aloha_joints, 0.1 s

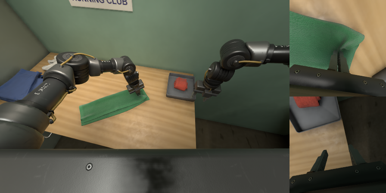R joints 99 47 -113 121 -73 -3 -3, 441 -312 1013, 0 0 -100, -26 -97 0, 60. L joints 77 7 -107 69 -58 -5 -4, 570 47 871, 7 -15 -99, 40 -90 17, 4. Torso joints 848. Base. Head 0 57. Camera 120 0 1531, 54 0 -84, 0 -100 0
[1.350, 0.121, -1.874, 1.207, -1.015, -0.082, -0.064, 0.04, 1.733, 0.815, -1.966, 2.105, -1.275, -0.045, -0.045, 0.54, 0.848, 0.000, 0.000, 0.000, -0.002, 0.999]

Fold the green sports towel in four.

[1.348, 0.116, -1.872, 1.196, -1.009, -0.076, -0.070, 0.18, 1.733, 0.814, -1.966, 2.103, -1.275, -0.045, -0.046, 0.54, 0.847, 0.000, 0.000, 0.000, -0.002, 0.999]
